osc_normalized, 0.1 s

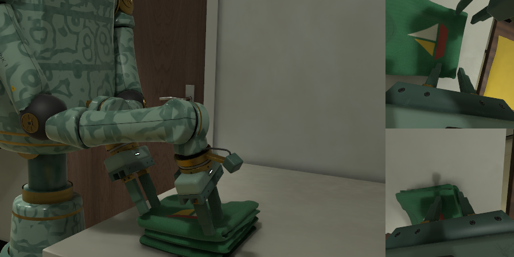R 494 -108 869, 20 29 -94, -1 -96 -29, 40. L 345 -90 872, 49 -3 -87, -1 -100 3, 40. Base. Camera 748 -845 1165, -37 92 -15, 92 38 3

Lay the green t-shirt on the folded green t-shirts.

[0.002, -0.009, 0.036, 0.000, 0.000, 0.000, 0.28, -0.010, 0.008, 0.029, 0.000, 0.000, 0.000, 0.27, 0.000, 0.000, 0.000]
